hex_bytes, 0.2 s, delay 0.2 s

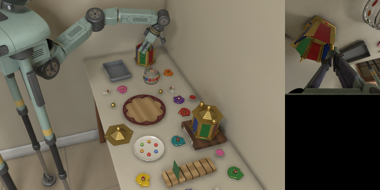R 17 882 1423, -44 89 12, -27 0 -96, 2. Base. Camera 1775, 1 66 75, 100 -2 0

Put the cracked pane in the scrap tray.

7DB7FC7B4800800800FFF800800800
